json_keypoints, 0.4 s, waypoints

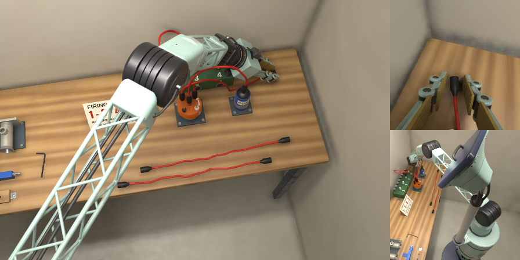R 1152 234 30, 62 -26 -74, -40 -92 -1, 38. Base. Camera 405 -205 1438, 24 29 -93, 77 -64 0
{"arm": {"points": [1078.2, 266.1, 119.3, 1163.9, 261.0, 30.6, 1140.7, 207.9, 30.2]}, "base": [0.0, 0.0, 0.000]}

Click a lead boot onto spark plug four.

{"arm": {"points": [1078.1, 265.5, 118.3, 1156.5, 243.9, 29.5, 1148.7, 225.4, 29.3]}}
